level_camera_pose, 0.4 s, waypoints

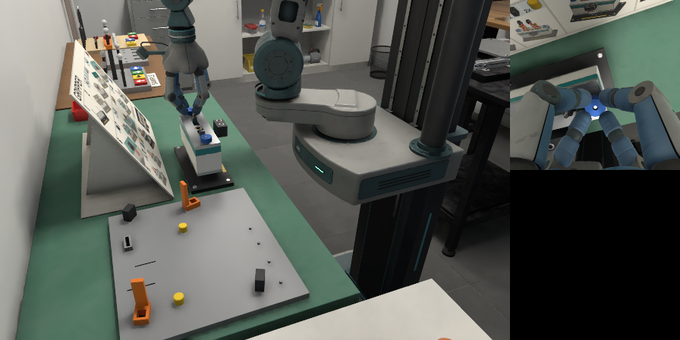R -164 377 913, 1 100 0, 67 0 74, 20, tips 0 -19 156, 20 0 157, 0 20 157, -20 0 158. Base. Camera 1359, 0 53 85, 100 1 0
R459594478501600500567500574020t500500500i500500500m500500500r500500500 B500500500

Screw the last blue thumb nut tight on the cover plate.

R459592478501600500482500598028t500495500i505500500m500503500r495500500
